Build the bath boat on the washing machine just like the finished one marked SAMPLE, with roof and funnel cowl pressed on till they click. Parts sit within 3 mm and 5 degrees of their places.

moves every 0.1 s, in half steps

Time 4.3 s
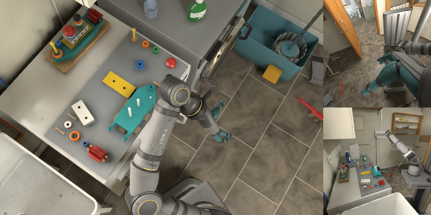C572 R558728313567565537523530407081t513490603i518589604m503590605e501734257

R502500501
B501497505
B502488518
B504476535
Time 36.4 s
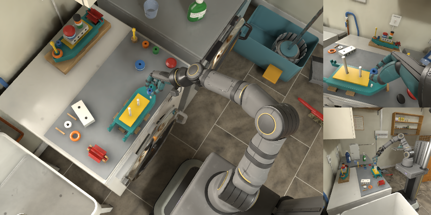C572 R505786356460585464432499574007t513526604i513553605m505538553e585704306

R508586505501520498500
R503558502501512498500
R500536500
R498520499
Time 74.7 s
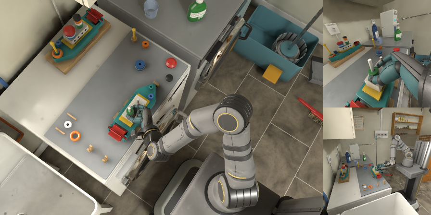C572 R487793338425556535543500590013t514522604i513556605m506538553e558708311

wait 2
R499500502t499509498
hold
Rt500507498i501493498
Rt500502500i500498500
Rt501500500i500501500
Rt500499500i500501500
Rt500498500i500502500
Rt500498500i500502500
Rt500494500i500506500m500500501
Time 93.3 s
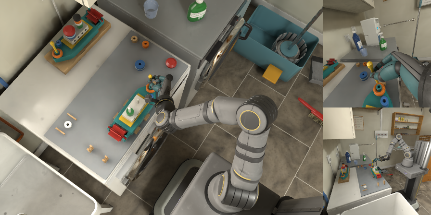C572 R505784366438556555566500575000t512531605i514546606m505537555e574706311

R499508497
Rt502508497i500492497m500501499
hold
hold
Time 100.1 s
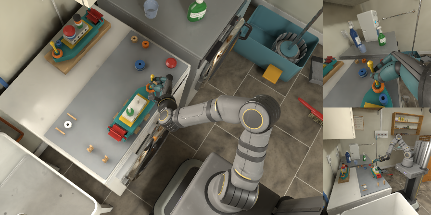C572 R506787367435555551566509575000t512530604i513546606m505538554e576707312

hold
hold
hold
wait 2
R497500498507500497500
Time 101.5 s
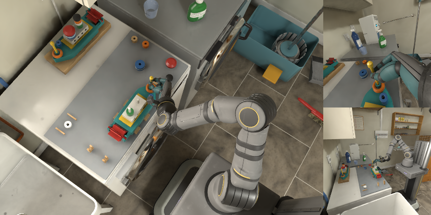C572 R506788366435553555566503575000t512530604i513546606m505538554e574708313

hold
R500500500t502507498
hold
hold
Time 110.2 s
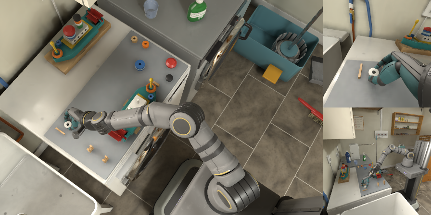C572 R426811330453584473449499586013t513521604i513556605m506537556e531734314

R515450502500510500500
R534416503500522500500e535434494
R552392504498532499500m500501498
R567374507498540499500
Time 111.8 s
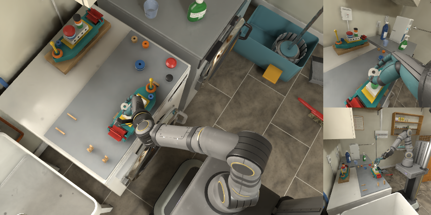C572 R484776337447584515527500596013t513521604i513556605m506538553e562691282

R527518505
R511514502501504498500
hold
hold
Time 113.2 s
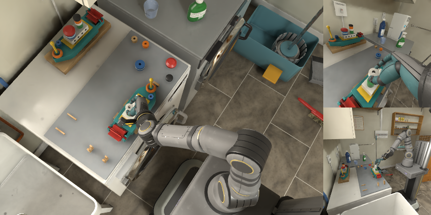C572 R486779338448584515530502595013t513521604i513556605m506538553e562691283

R501512503
R500510500
R499508502
hold
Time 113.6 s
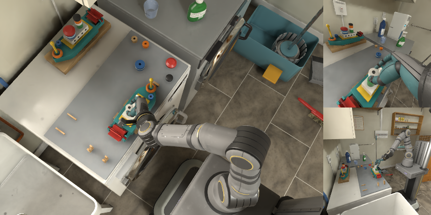C572 R486781338449584515530502595013t513521604i513556605m506538553e562692286

hold
hold
hold
R502512501
R502524501
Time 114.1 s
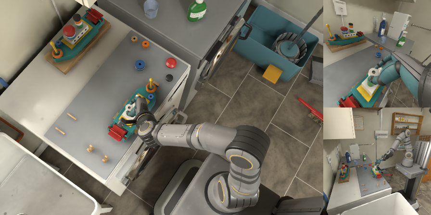C572 R486781338449584515530502595013t512521604i513556605m506538553e562692286

R502536501
R500540500
R500534500
R500526500
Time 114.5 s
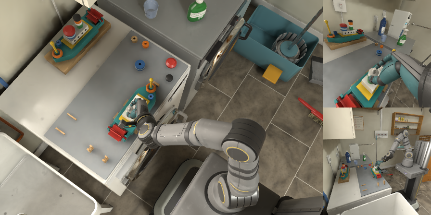C572 R486787338449584515530502595013t513521604i513556605m506538553e560695291

R499516502
hold
hold
hold
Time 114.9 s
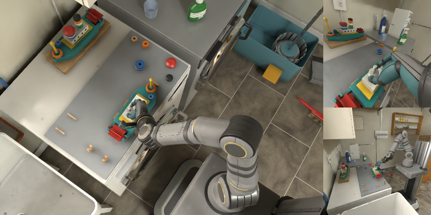C572 R486789338449584515530502595013t513521604i513556605m506538553e559695293

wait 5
Rt500505499i500496499
Rt501500500i500499500
Rt500499500i500501500
Rt500498500i500502500
Rt499498500i500502500
Rt500497500i500503500
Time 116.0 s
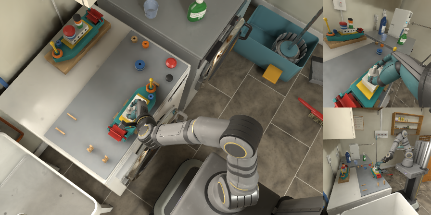C572 R486789338449584515530502595017t512519604i513558605m506538553e559696293

Rt500496500i500505500m500499503
Rm500499506
Ri500504500m500498506
Rm500500505
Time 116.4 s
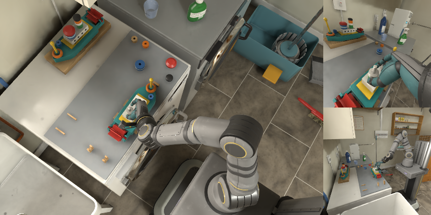C572 R486789338449584515530502595022t513515604i513563605m506536559e559696293

Rt500499500m500500504
hold
hold
R501478503t500498500i500502500
R502452508501500503500
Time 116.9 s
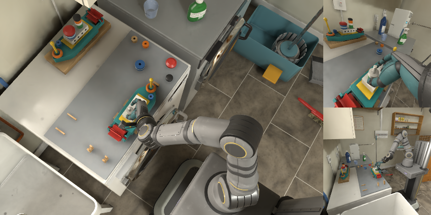C572 R486788338449584515530502595023t512515604i513564605m506536562e559695293

R507426530505502508500t500498500
R513414558506504513500
R521428594506506516500
R527450621507506519500
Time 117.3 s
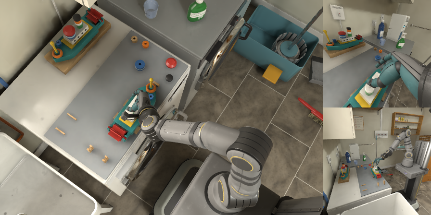C572 R488777345444581518532501595026t512513604i513566605m506536562e563692284

R531474638508506517500e520516551
R533490646508506517500
R534498649506506516500
R534504649506506516500
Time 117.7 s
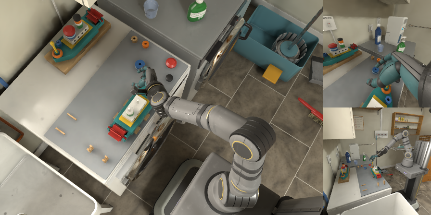C572 R492773367438575522535500594026t512513604i513566605m506536562e566695293

R535516647506506516500
R536532646508508517500
R532554636508506517500e531582607
R530576628508506517500
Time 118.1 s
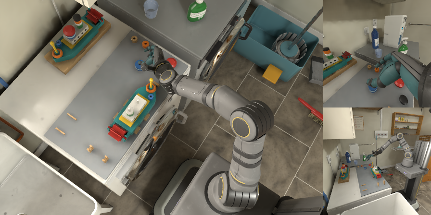C572 R498777389433569527538500593026t512513604i513566605m506536562e569703307

R527594614508506517500
R525608603508508517500
R521612591508506517500
R518610580506506516500
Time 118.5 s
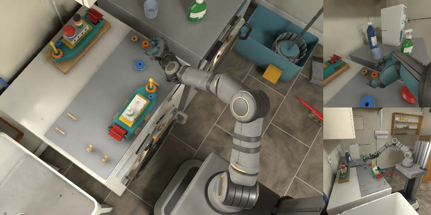C572 R502792406428562532540500591026t512513604i513566605m506536562e574721323

R514592563506504513500
R510570544505504510500
R506546528
R502528515
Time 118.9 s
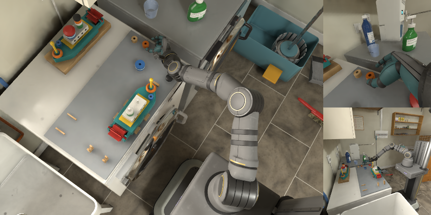C572 R504804415425557534542500591026t512513604i513566605m506536562e576736329

R500516507
R499508502
hold
hold
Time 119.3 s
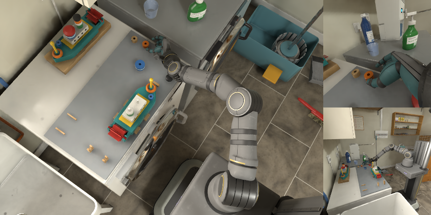C572 R504806416425556535542500591026t512513604i513566605m506536562e576738330

hold
hold
hold
R498498499
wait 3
R484506506t500503500i500498500
R472516511500502500500
R466528512t501507500i501493500m500500499
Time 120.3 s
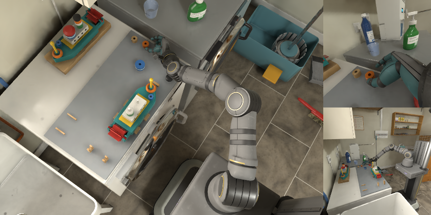C572 R502806416425556535543500591024t512514604i513565605m506536562e574739330

R473534509t500504500i500496500m500500501
R484526506t500504500i500496500
Rt500503500i500497500
Rt500503500i500497500
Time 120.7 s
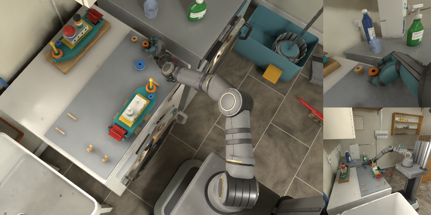C572 R499811418425556536543500590016t513519604i513559605m506536563e570743331

Rt500503500i500497500
Rt500504500i500497500
Rt500501500i500500501
Rt500504499i500496499m500500499
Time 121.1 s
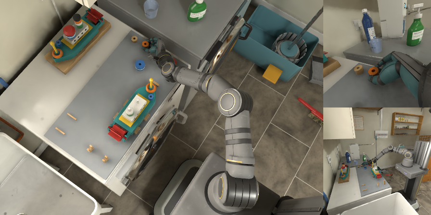C572 R499811418425556536543500590014t513521605i513558605m506536563e570744331

Rt500508498i501492498m500500497
Ri501491498
Rt501509498i501491498m500500497
Rm500500497
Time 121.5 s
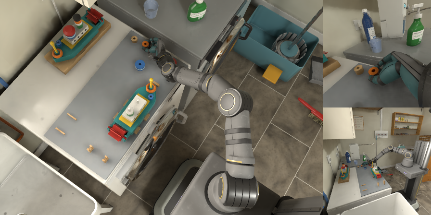C572 R499811418425556536543500590012t513522604i513557605m506536559e570744331

hold
R498496499m500500497
R499478494500496500500
R498456485500492500500
R496426465500484500500m500500497e537440486
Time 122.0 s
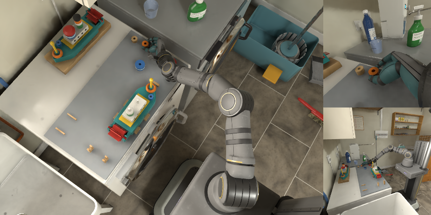C572 R499809417425556535542500591012t513522604i513557605m506536556e571742331

R492406445500476500500
R490390430500470500500
R489384420500464500500
R489386413500462500500m500501499
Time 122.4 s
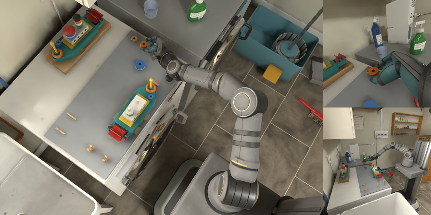C572 R497793408421556524529500596012t513522604i513557605m506536553e578729326

R487392404500460500500
R485408393500460500500
R482424382500458500500
R480448371500460500500
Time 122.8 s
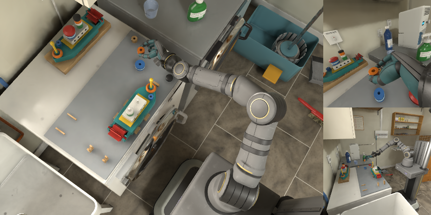C572 R495778392418556508509499600012t513522604i513557605m506537553e586717318

R480468364500460500500
R477484360500460500500
R477494357499462502500
R477498357499462502500
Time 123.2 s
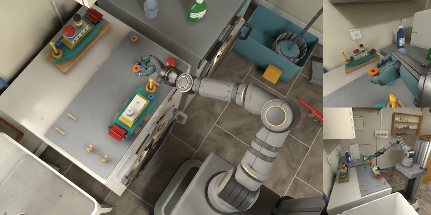C572 R492774370418556491489499599012t513522604i513557605m506537553e594714313

R477502357499462502500
R476502362500462500500
R478502370500464500500
R483508397500472500500
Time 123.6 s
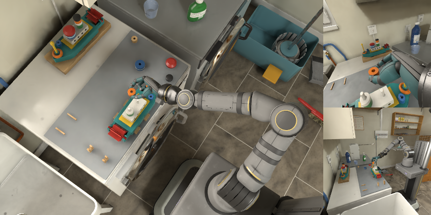C572 R488775348421556476470499595012t513522604i513557605m506537553e599714310

R489514424499480502500
R493518458499488502500
R497516479
R497512493
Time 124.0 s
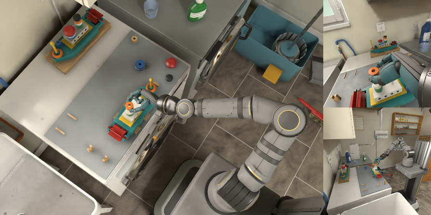C572 R487777338423555469462499593012t513522604i513557605m506537553e601717311

hold
hold
hold
hold
R499500502499500497500
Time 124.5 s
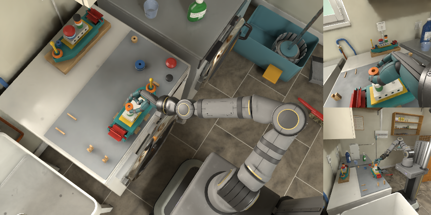C572 R487778338423555468462499592012t513522604i513557605m506537553e601718312

R497502501
R496506502499500494500
R497510501
R499512502
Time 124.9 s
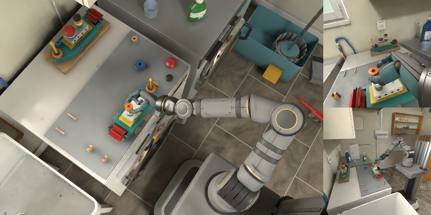C572 R486779338424557468462501592012t513522604i513557605m506537553e600716312

R500512500
R499514502
R499514502
R499514502
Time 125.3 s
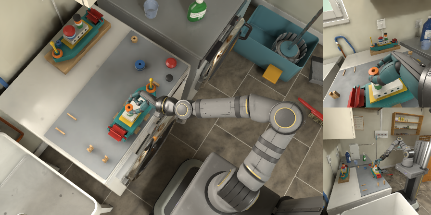C572 R486781338424557468462501592012t513522604i513557605m506537553e599717313

R500514500
R500514500
R500514500
R500514500
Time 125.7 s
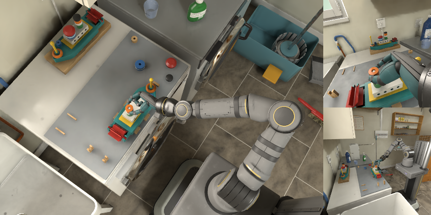C572 R486783338424557468462501592012t513522604i513557605m506537553e599719314

R499514502
R499514502
R499514502
R500512500
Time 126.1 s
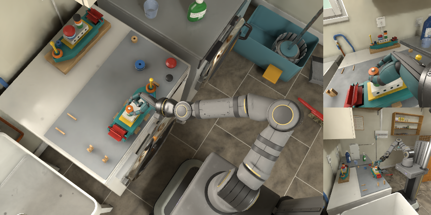C572 R486785338424557468462501592012t513522604i513557605m506537553e599721315

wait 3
Rt500506499i501493499
Rt500502500i500498500
Rt500499500i500501500
Rt500499500i500501500
Rt500498500i500502500
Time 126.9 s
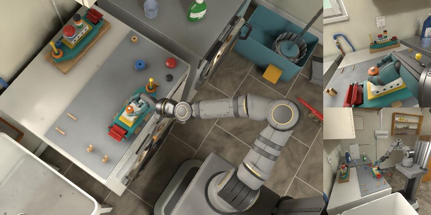C572 R487786338424557468462501592015t513521604i513558605m506537553e600722316

Rt500498500i500502500
Rt500495500i500505500m500500502
Rt500495500m500500505
hold
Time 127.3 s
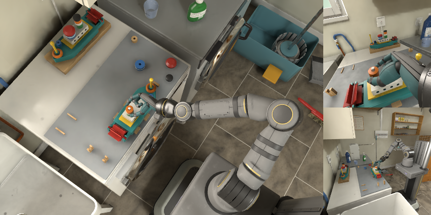C572 R487786338424557468462501592021t513516604i513563605m506537556e599722316

Rm500500505
Ri500501500m499500505
hold
Rm500500503
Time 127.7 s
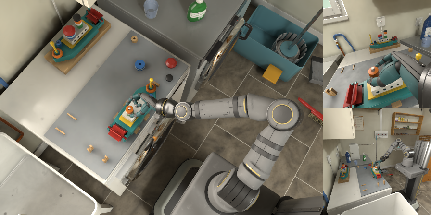C572 R487786338424557468462501592023t513515604i513564605m505537562e599722316

hold
hold
R506484509500504500500t500496500i500504500
R520468520500510500500
R546454543500522500500i500503500
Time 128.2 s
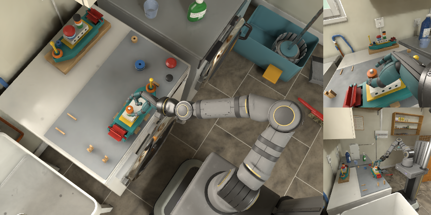C572 R488783340424557470464501593028t513512604i513567605m506537562e600720315

R571450564501534498500
R588456582501542498500
R599466591501544498500
R603482596501546498500
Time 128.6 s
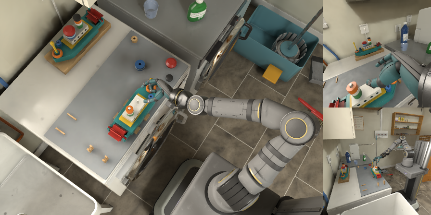C572 R501777352419558487484501599028t513511604i513568605m506537562e605712305

R602500597499546497500
R596528591499546497500
R585554582499548497500e511520512
R576582571501548498500e510542537
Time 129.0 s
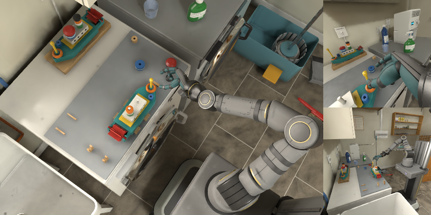C572 R515779365419558504506501600028t513511604i513568605m506537562e607711301

R566602561501550498500e505560555
R557614552500548496500e500572564
R549614545500544496500e497578564
R539596536500536496500
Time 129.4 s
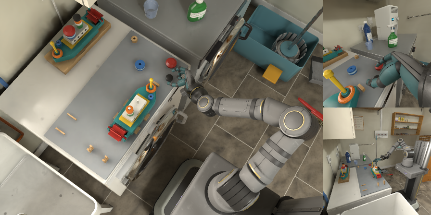C572 R526798376424559527533500594029t513511604i513568605m506537562e608722309

R529574525499526497500
R516548515501518498500
R509532508
hold
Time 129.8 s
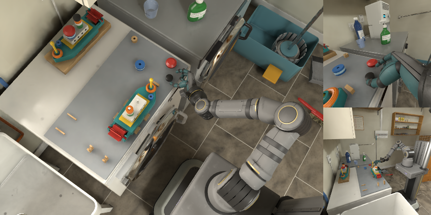C572 R529806379427560534543500591029t513511604i513568605m506537562e608729315

R501508503
hold
hold
hold
R482508505498500499500t500502500i500499500
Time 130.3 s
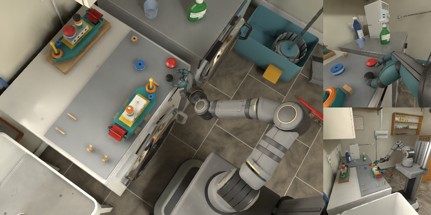C572 R529806379428560535543500590029t513511604i513568605m506537562e608730315

R469516511t500506500i500495500m500500499
R464528515t500503500i500498500m500499500
R473534513t500505500i500495500
R484528506t500504500i500495500m500500501
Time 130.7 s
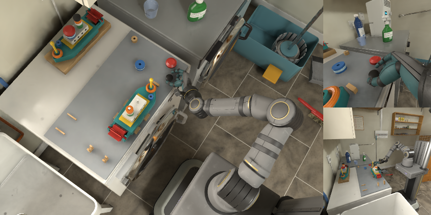C572 R524810381428560534543500590021t513516604i513563606m506536562e604733319

Ri500495500
R497506501t500504500i500495500
Rt500504500i500494500
Ri500494500
Ri500496499m500500499
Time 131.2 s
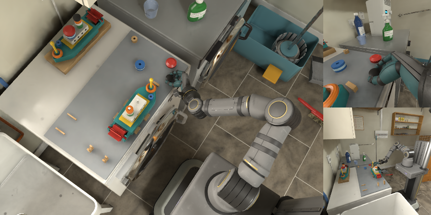C572 R524812381428560534543500590016t513519605i513558606m506537563e603735320

Rt500507498i501493498m500500498
Ri501494498m500500497
Rt500509498i501492498
Rm500500497
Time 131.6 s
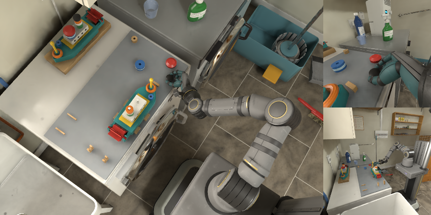C572 R524812381428560534543500590015t513520604i513557605m506537560e604735320

hold
Rm500500497
R499496502i501491498
R499476502500498500500m500500497
R499450502500492500500t501509498
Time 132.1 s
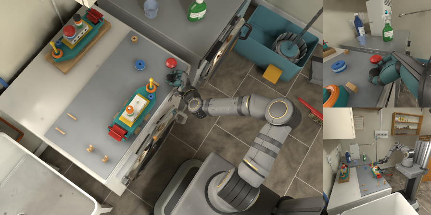C572 R524810381428560534543500591015t513520604i513557605m506537556e603734320

R499414502500482500500m500500498e514432459
R499386502500474500500m500500498e517412440
R496368500500466500500t501510498e515404427
R491362492500460500500i501490498m500501498
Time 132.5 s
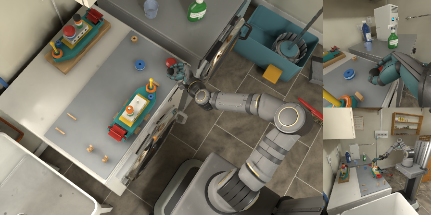C572 R524793381424560524530500595015t513520604i513557605m506537554e605722312

R474372474500454500500
R456388453500450500500
R434420428500450500500
R419450411500454500500
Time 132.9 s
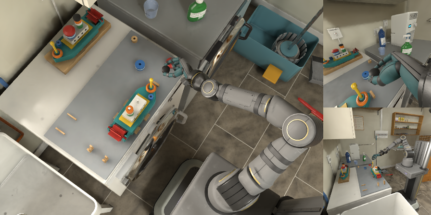C572 R517777373420560504505500600015t513520604i512557605m506538552e606711302

R408476399500456500500
R404490394500458500500
R402498393500458500500
R403500391499460502500
